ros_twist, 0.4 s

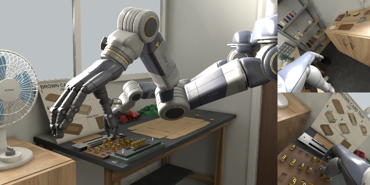R 629 -174 55, 1 -1 -100, 83 -56 2, 9, tips 15 30 125, 16 64 125, 6 43 74, -10 40 66, -21 39 59. L 522 456 263, 0 0 -100, -77 -64 0, 96, tips 15 12 123, 21 -106 124, 4 -106 125, -13 -107 122, -28 -104 102. Base. Camera 337 976 406, 15 -98 -13, -99 -15 1

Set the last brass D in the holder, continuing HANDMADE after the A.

right_twist: {linear: {x: 0.026, y: -0.017, z: -0.005}, angular: {x: 0.00, y: 0.00, z: 0.02}}
right_gripper: {position: 0.009}
right_thumb: {thumb_x: 0.000, thumb_y: 0.000, thumb_z: 0.000}
right_index: {index_x: 0.000, index_y: 0.000, index_z: 0.000}
right_middle: {middle_x: 0.000, middle_y: 0.000, middle_z: 0.000}
right_ring: {ring_x: 0.000, ring_y: 0.000, ring_z: 0.000}
right_little: {little_x: 0.000, little_y: 0.000, little_z: 0.000}
left_twist: {linear: {x: 0.000, y: 0.000, z: 0.000}, angular: {x: 0.00, y: 0.00, z: 0.00}}
left_gripper: {position: 0.096}
left_thumb: {thumb_x: 0.000, thumb_y: 0.000, thumb_z: 0.000}
left_index: {index_x: 0.000, index_y: 0.000, index_z: 0.000}
left_middle: {middle_x: 0.000, middle_y: 0.000, middle_z: 0.000}
left_ring: {ring_x: 0.000, ring_y: 0.000, ring_z: 0.000}
left_little: {little_x: 0.000, little_y: 0.000, little_z: 0.000}
cmd_vel: {linear: {x: 0.000, y: 0.000}, angular: {z: 0.000}}
